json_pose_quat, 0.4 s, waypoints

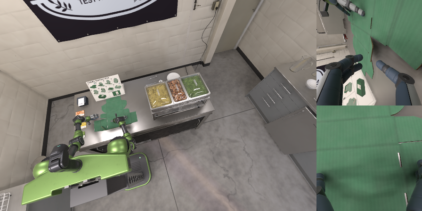R 611 -71 1, 47 -4 -88, -3 -100 3, 126, tips 0 -103 126, 12 102 129, -12 102 128. L 702 185 57, 25 -84 -48, 1 50 -87, 30, tips 0 24 145, 12 -23 146, -12 -23 146. Base. Camera -130 -469 1575, 44 -8 -89, -28 -96 -5
{"right": {"position": [0.611, -0.071, 0.001], "rotation": [0.018, 0.969, -0.009, 0.245], "gripper": 0.126, "thumb": [0.000, -0.103, 0.126], "index": [0.012, 0.102, 0.129], "middle": [-0.012, 0.102, 0.128]}, "left": {"position": [0.702, 0.185, 0.057], "rotation": [0.112, -0.058, 0.859, -0.497], "gripper": 0.030, "thumb": [0.000, 0.024, 0.145], "index": [0.012, -0.023, 0.146], "middle": [-0.012, -0.023, 0.146]}, "base": [0.000, 0.000, 0.000]}

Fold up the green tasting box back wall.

{"right": {"position": [0.606, -0.073, -0.019], "rotation": [0.029, 0.971, -0.001, 0.238], "thumb": [0.000, -0.092, 0.135], "index": [0.012, 0.102, 0.128], "middle": [-0.012, 0.085, 0.140]}, "left": {"position": [0.713, 0.150, 0.047], "rotation": [0.118, -0.049, 0.886, -0.446], "gripper": 0.020, "thumb": [0.000, 0.018, 0.145], "index": [0.012, -0.017, 0.146], "middle": [-0.012, -0.017, 0.146]}}
